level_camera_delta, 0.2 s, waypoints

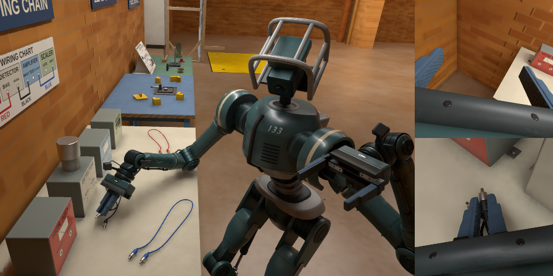R -323 710 885, -43 62 -66, -84 0 54, 12. L 251 351 535, -84 24 -48, -48 5 88, 110. Base. Camera 755, 2 43 90, 100 -5 0

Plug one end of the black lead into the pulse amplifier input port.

R512486532500514501489 L500500500 B500500500
